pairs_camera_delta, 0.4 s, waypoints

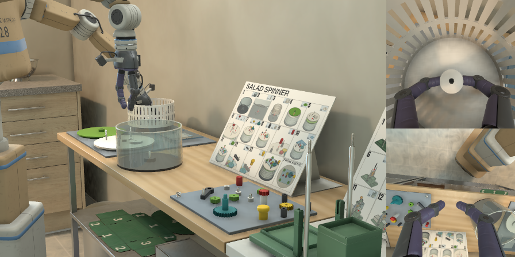R -180 -66 1533, 0 98 21, -54 -18 82, 22, tips 0 -19 146, 0 19 146. L -173 -31 2363, 34 77 54, 75 13 -65, 31, tips 0 26 130, 0 -22 130. Base. Camera 500, -1 -98 -21

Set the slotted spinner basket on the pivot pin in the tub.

R: position x=+0 y=+0 z=+0 grip=+1 thumb thumb_x=+0 thumb_y=-1 thumb_z=+0 index index_x=+0 index_y=+0 index_z=+0 | L: position x=+25 y=-23 z=-129 rotation rx=-1.5 ry=+14.0 rz=+5.3 grip=-15 thumb thumb_x=+0 thumb_y=-16 thumb_z=-8 index index_x=+0 index_y=+25 index_z=-14 | base forward=+0 left=+0 turn_left=+0.0
